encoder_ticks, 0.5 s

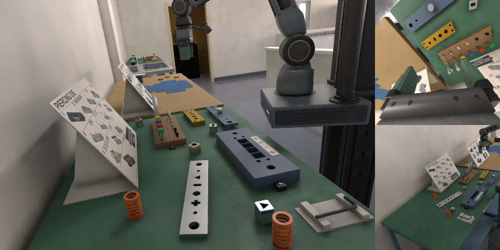R joints 3 13 99 0 68 -3, 491 -23 292, 0 0 -100, 0 100 0, 94. Torso joints 569. Base. Camera 320 1028 371, 18 -92 -34, -98 -15 -11
2083,2195,3170,2048,2826,2013,94,569,0,0,2048

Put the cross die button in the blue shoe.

2083,2194,3172,2048,2826,2013,94,569,44,6,2220
